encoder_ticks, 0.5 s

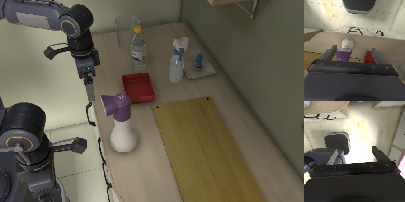R joints 15 -11 4 95 -19 92 -13, 302 -369 271, 0 0 -100, 0 -100 0, 110. L joints -44 37 -5 61 -13 95 40, 444 -39 273, 0 0 -100, 0 100 0, 110. Torso joints 396. Base. Camera 403 -770 918, 23 66 -71, 95 -31 2
2222,1921,2092,3129,1834,3093,1902,110,1548,2466,1995,2747,1905,3129,2506,110,396,0,0,2048

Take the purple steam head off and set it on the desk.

2222,1919,2091,3131,1834,3093,1901,110,1547,2463,1995,2750,1905,3128,2507,110,396,47,-3,1931
